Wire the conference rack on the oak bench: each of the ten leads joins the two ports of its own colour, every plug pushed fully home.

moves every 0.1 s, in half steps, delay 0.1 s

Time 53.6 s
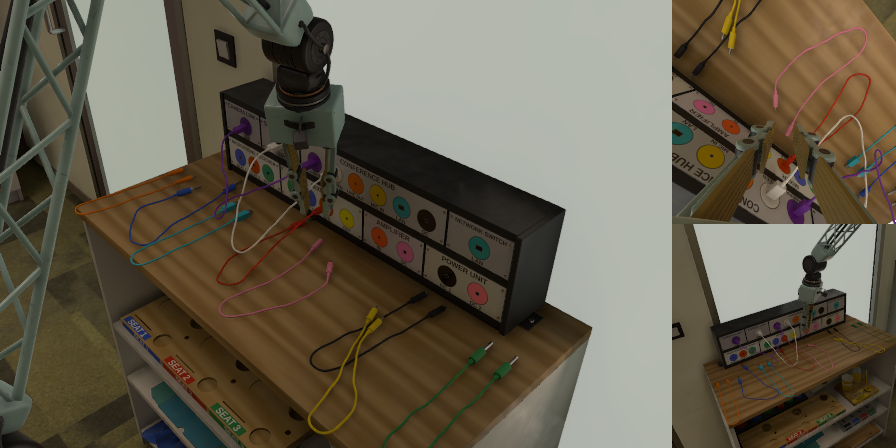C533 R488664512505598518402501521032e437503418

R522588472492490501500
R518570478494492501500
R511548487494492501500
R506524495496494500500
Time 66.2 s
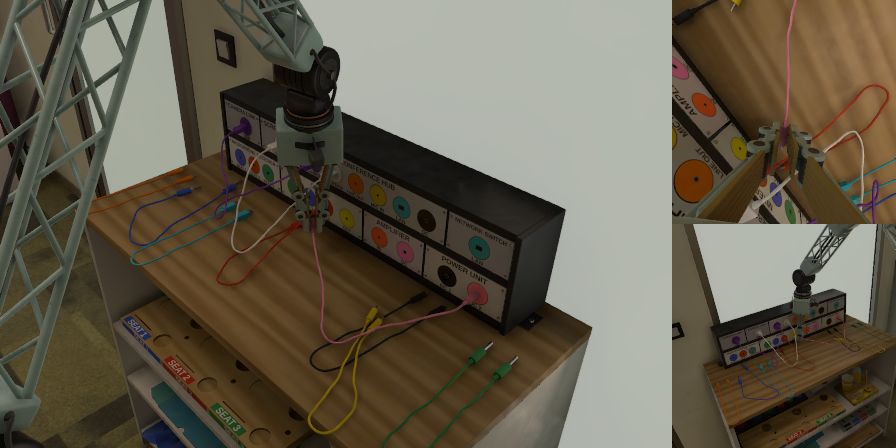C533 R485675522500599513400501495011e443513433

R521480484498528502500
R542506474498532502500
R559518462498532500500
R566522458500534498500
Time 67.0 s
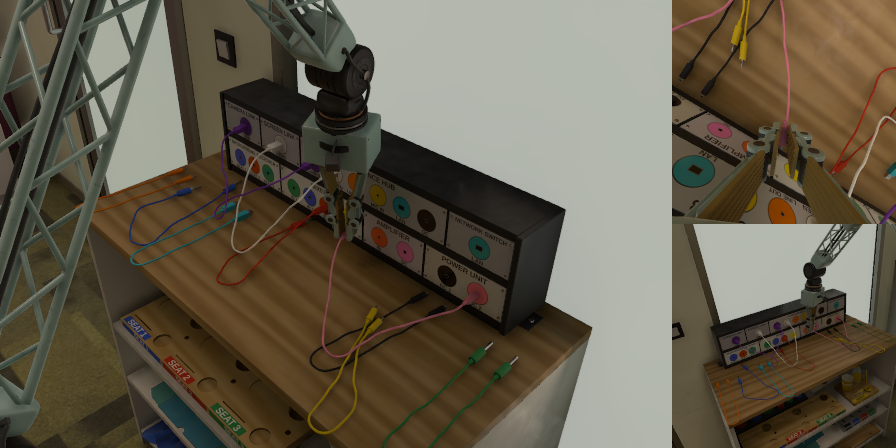C533 R503674508503599512408499539011e450512426

R563524462498534496500
R563522466498534496500
R560522474500532498500
R545518490500526498500
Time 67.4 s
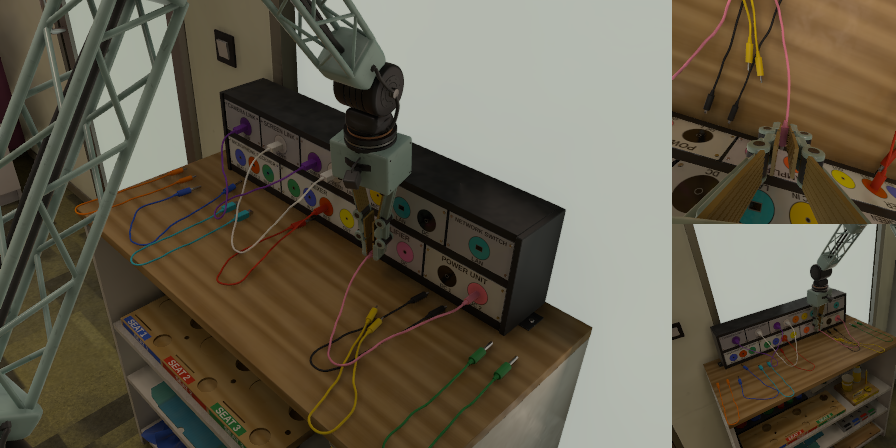C533 R517679500506599509421499561011e458514425

R528508501498520498500
R511502505498510496500
hold
R498500500
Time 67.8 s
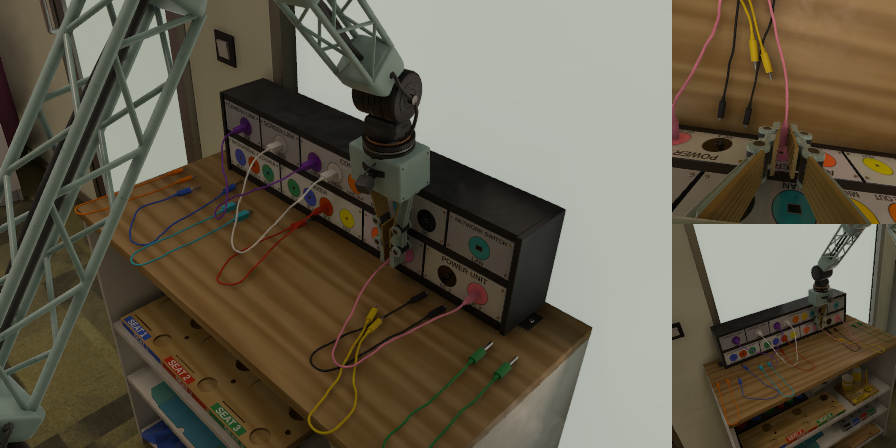C533 R524682499508599507431500573011e462517427

hold
R500500502
R505500506
R507500507500502502500
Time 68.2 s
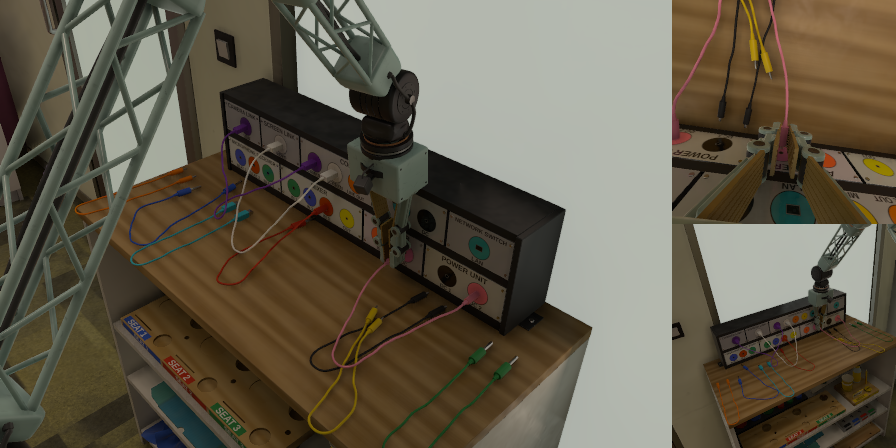C533 R524682499509599508431500573011e462517427

R507500507
R507500507500500500500
R511498511502500498500
R518498516504500496500
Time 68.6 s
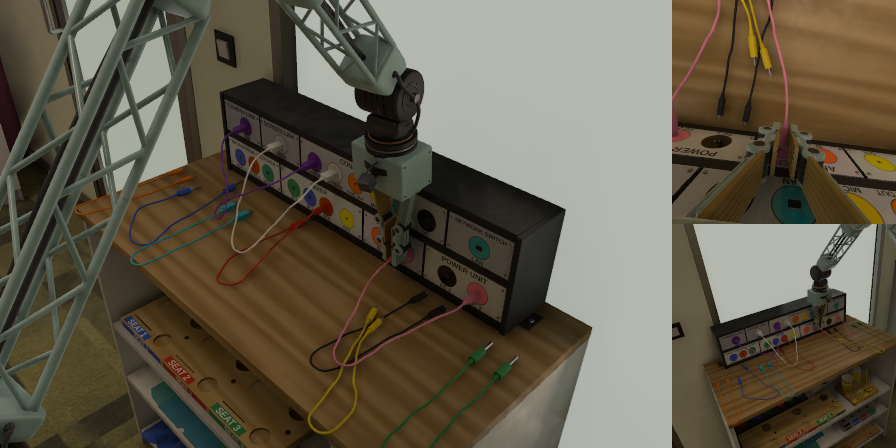C533 R525682501507599507432500573011e463518428

R522500522505498493500
R524500526507498493500
R524500526507500493500
hold
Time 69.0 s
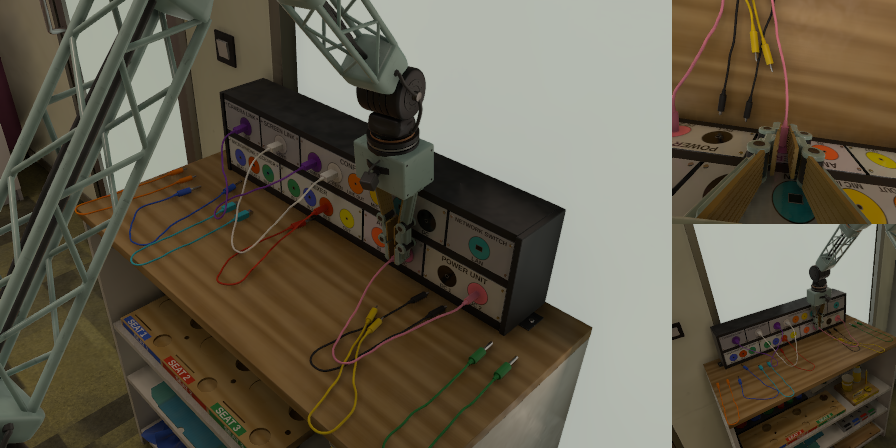C533 R527682502508599507431500573011e464519429

R509500509506500495500
R498498500502500500500
R496498498
hold
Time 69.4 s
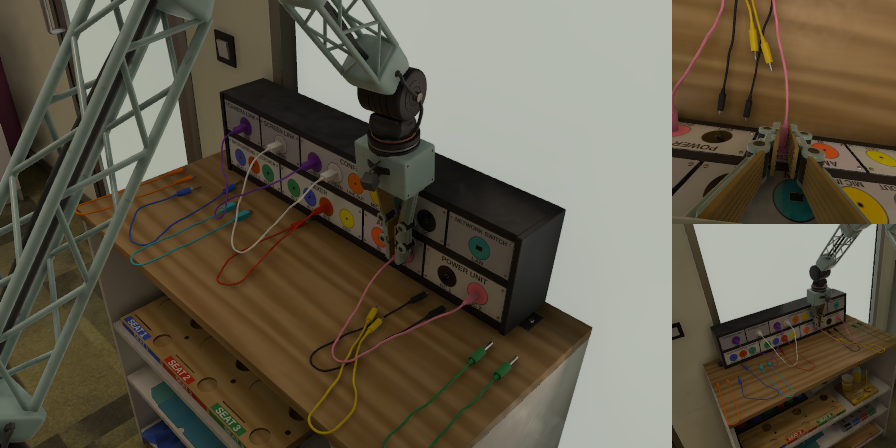C533 R527682502508599508432500573011e464519428

hold
R498498500500498500510
hold
hold
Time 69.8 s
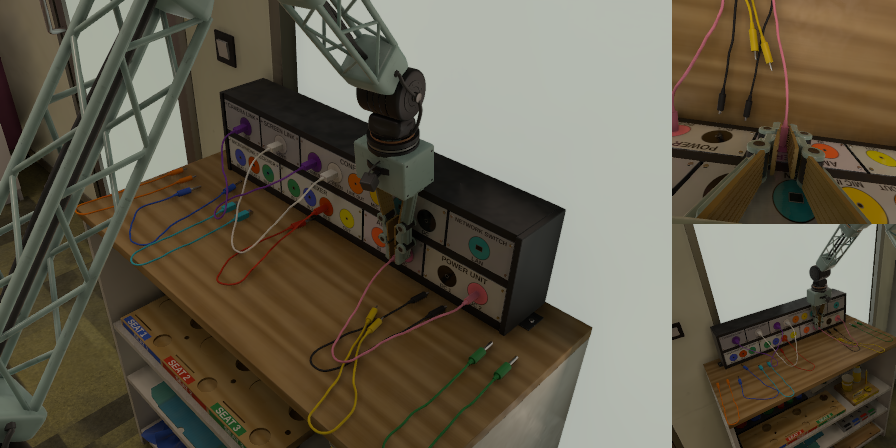C533 R527682502509599508432500573011e463519428

hold
R498490496
R495470492498496502500
R491458485498488502500
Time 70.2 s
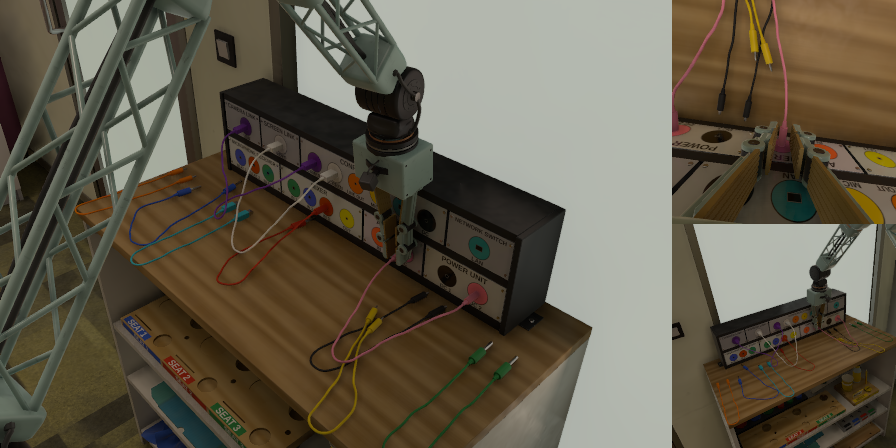C533 R526681502509599508431500573021e463518428

R485460471498478502500
R475474448498472502497
R465490423498470502500
R460510411496470502500
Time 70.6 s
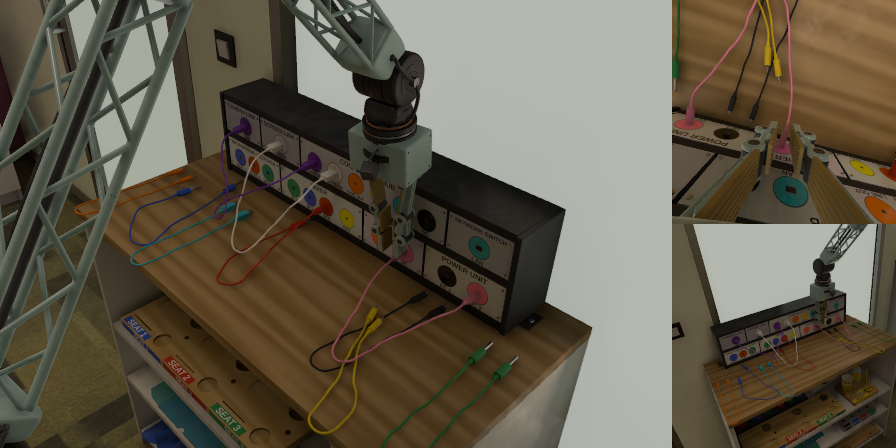C533 R523673495506599508421500562021e459512420

R460522417494470503500
R473532442494474503500
R490538475496482502500
R500532498496490502500
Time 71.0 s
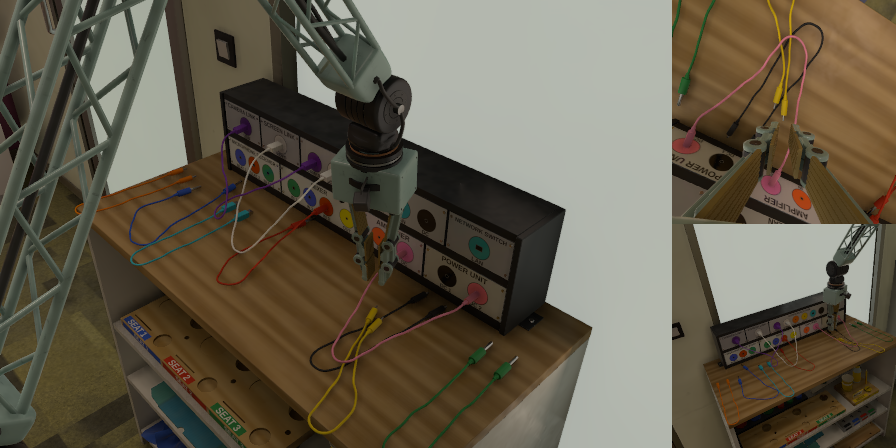C533 R515677478504600508410501543018e456507412

R500516504496496502500
hold
hold
hold
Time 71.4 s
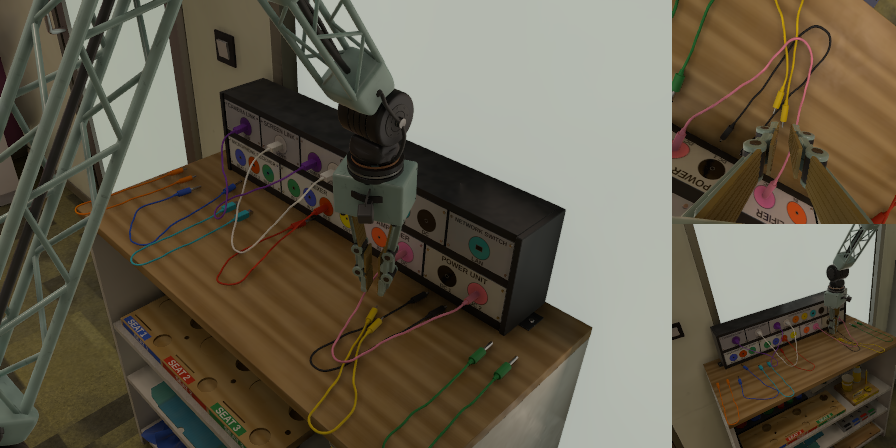C533 R515681478503600507408500538018e458509415

hold
hold
R502500500
hold
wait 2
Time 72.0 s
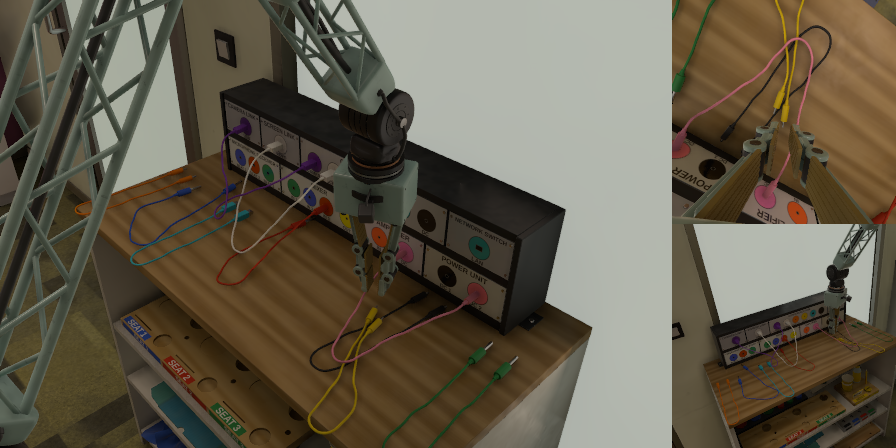C533 R515681478503600507408500538018e458509415

R502514502
R502530504
R503546506
R503548506
R505540506500500500500
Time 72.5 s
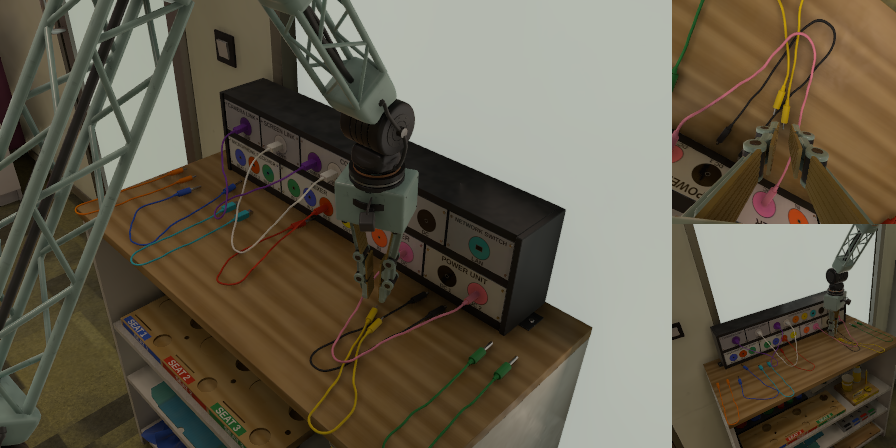C533 R515687479503600506408500538018e461512418

R500526498
R489512473
R479502452
R485498463
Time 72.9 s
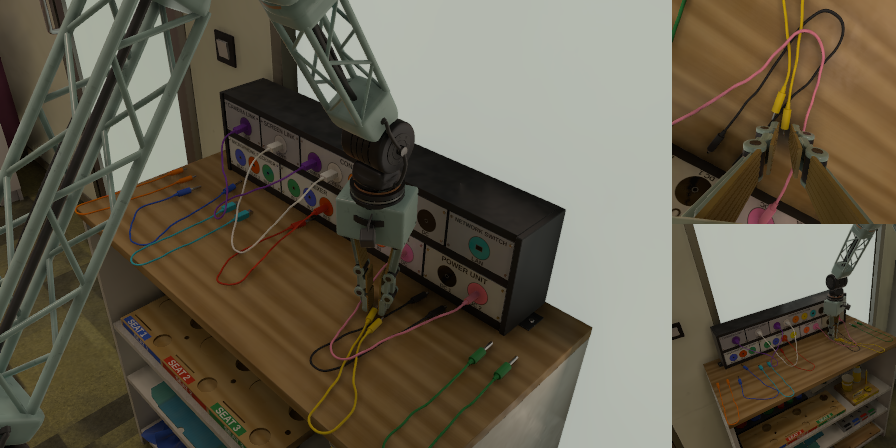C533 R515694477502600506408500538018e464515421

hold
R500502500
R500500500498500500482
R500500500
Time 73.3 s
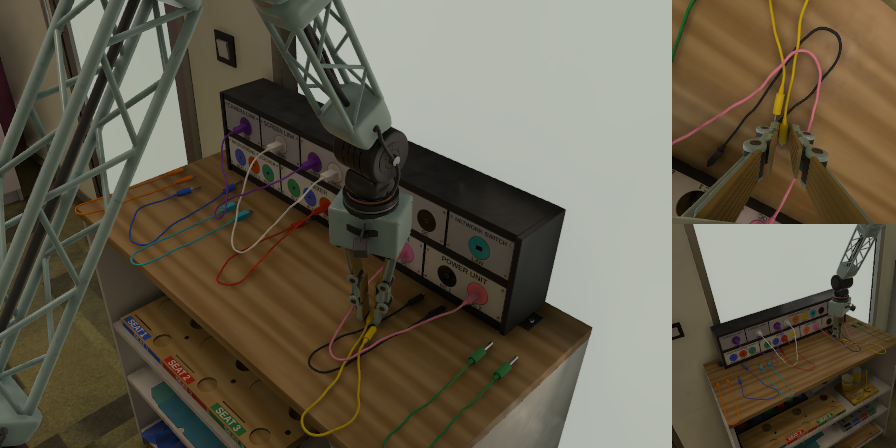C533 R513693473503600507408500538018e463513418

hold
hold
hold
hold
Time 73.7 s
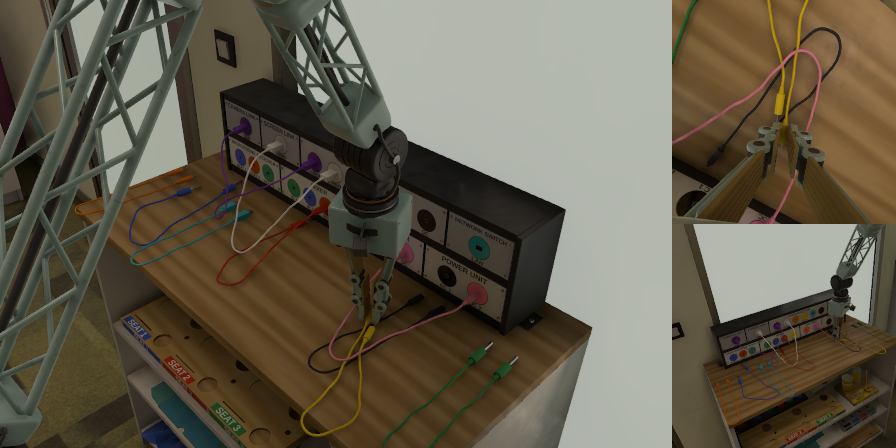C533 R513693473503600506408500538011e463513418

hold
hold
R498482498500502502500
R498460496502504502500
R496434496502508504500
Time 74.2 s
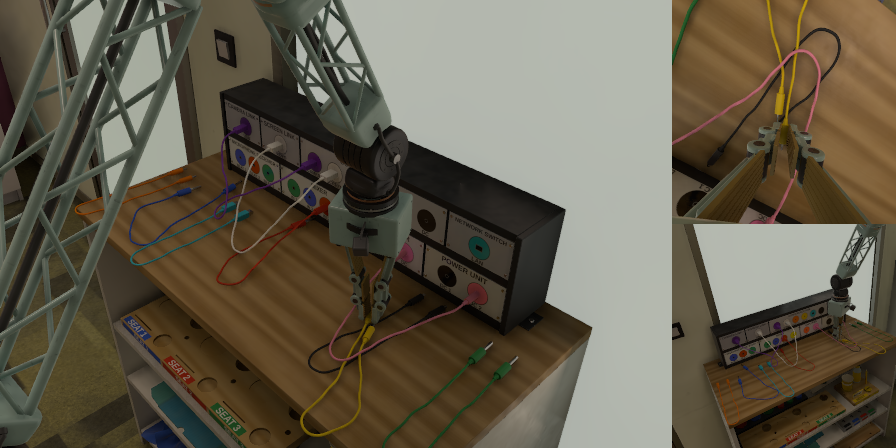C533 R513692472503600506408500539010e462512417

R495422507505514508500
R487428537505516510500
R481446572503516508500
R474460591503514508500
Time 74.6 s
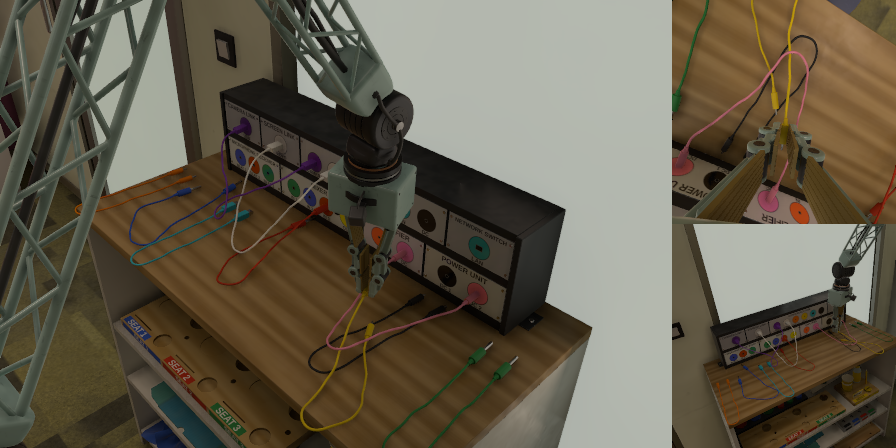C533 R511676475500600510412495547010e455506410

R472464593505514508500
R472464593509516509500
R473464595509516509500
R472464593509514509500
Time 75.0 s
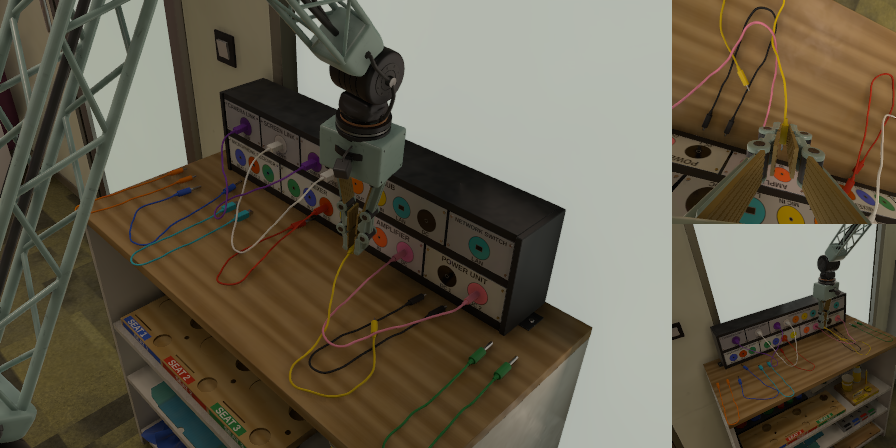C533 R505668495496599511419490557010e452507416

R472466593509514507500
R471474595509516507500
R470490591509516507500
R476532566509514507500
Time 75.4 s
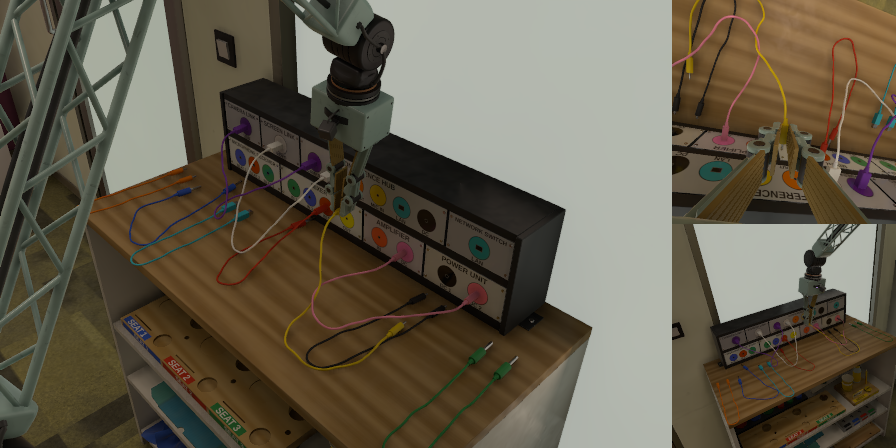C533 R499660515493599515427484566010e449510423

R481574538509512507500
R486592523
R492584519
R502558518
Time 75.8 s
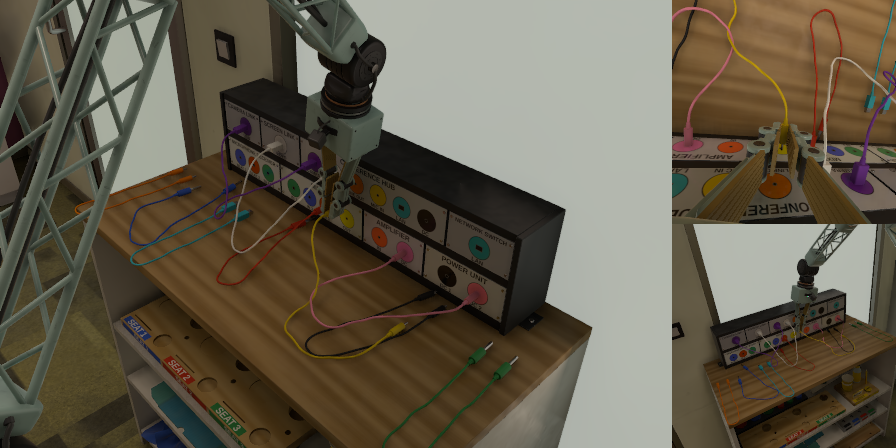C533 R495672525490598519433479571010e453516432

R510530519
R509508511
R504504504
R500500500
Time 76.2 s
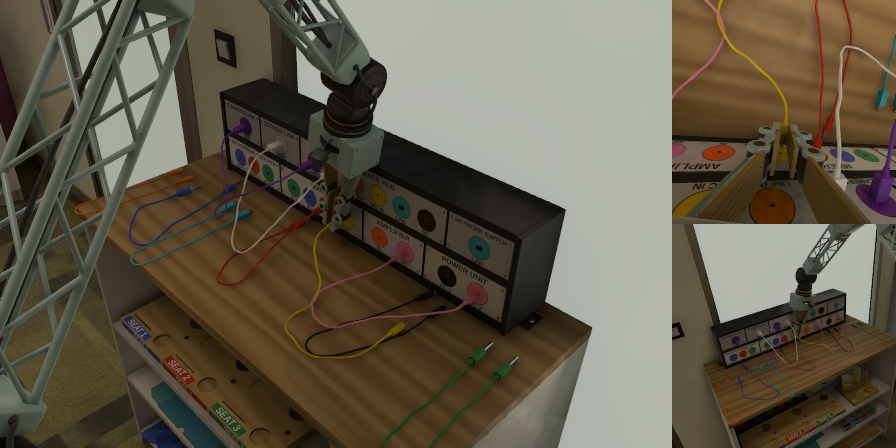C533 R496681529490597520433479571010e456521437

hold
hold
R502500502
R507500505
